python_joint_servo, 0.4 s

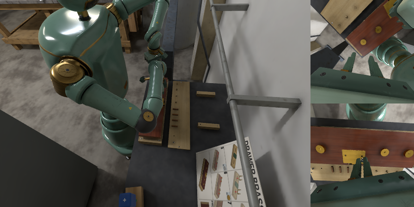R joints 73 18 -89 113 103 -114 114, 356 -24 112, 0 0 -100, -29 96 0, 8. L joints 115 35 -120 137 107 -78 -111, 316 138 182, 0 0 -100, -79 -61 0, 38. Torso joints 324. Base. Camera 451 -567 811, -13 56 -82, 99 14 -6
right.servo_j([1.277, 0.322, -1.549, 1.968, 1.806, -1.984, 1.992])
right.gripper.move(0.008)
left.servo_j([2.010, 0.614, -2.103, 2.395, 1.872, -1.361, -1.941])
left.gripper.move(0.038)
torso.move(0.324)
base.move(0.000, 0.000, 0.000)

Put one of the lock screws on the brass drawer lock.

right.servo_j([1.261, 0.323, -1.554, 1.965, 1.783, -1.976, 1.984])
right.gripper.move(0.000)
